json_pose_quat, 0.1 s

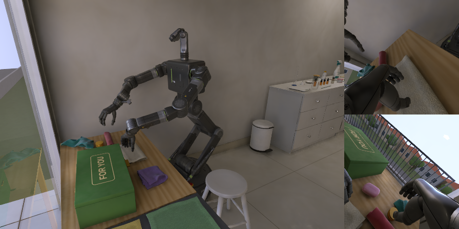R 631 -40 875, 26 6 -96, 94 21 26, 48, tips 14 15 125, 21 78 125, 4 78 125, -13 79 122, -28 81 109. L 554 132 744, 4 0 -100, 9 100 0, 51, tips 15 -14 125, 21 -80 125, 4 -80 126, -13 -81 122, -28 -83 109. Base. Camera 1001 1274 1419, -53 -77 -35, -82 57 -1
{"right": {"position": [0.631, -0.040, 0.875], "rotation": [0.083, 0.621, 0.773, 0.104], "gripper": 0.048, "thumb": [0.014, 0.015, 0.125], "index": [0.021, 0.078, 0.125], "middle": [0.004, 0.078, 0.125], "ring": [-0.013, 0.079, 0.122], "little": [-0.028, 0.081, 0.109]}, "left": {"position": [0.554, 0.132, 0.744], "rotation": [0.020, 0.047, 0.999, -0.001], "gripper": 0.051, "thumb": [0.015, -0.014, 0.125], "index": [0.021, -0.080, 0.125], "middle": [0.004, -0.080, 0.126], "ring": [-0.013, -0.081, 0.122], "little": [-0.028, -0.083, 0.109]}, "base": [0.000, 0.000, 0.000]}

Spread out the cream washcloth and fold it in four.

{"right": {"rotation": [0.082, 0.621, 0.772, 0.104], "thumb": [0.015, 0.016, 0.125], "ring": [-0.013, 0.078, 0.122]}, "left": {"position": [0.553, 0.131, 0.731], "rotation": [0.020, 0.047, 0.999, 0.000], "little": [-0.028, -0.082, 0.109]}}
